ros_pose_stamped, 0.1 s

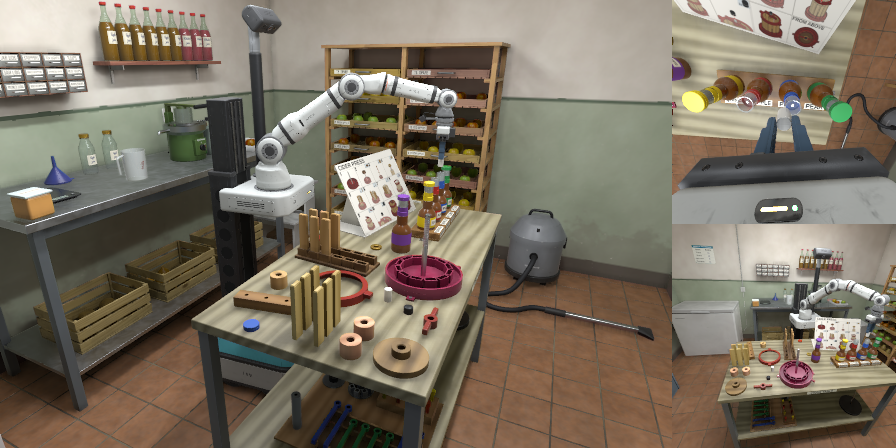R 714 217 282, 0 0 -100, -5 100 0, 21. Base. Camera 902 -1566 647, -32 88 -35, 94 34 0
pose: {position: {x: 0.7144, y: 0.2173, z: 0.2818}, orientation: {x: 0.026, y: -1.000, z: 0.002, w: 0.002}}
gripper: {position: 0.0212}
base: {forward: 0.0000, left: 0.0000, turn_left: 0.000}

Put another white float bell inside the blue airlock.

pose: {position: {x: 0.7334, y: 0.2341, z: 0.2803}, orientation: {x: 0.026, y: -1.000, z: 0.001, w: -0.001}}
gripper: {position: 0.0192}
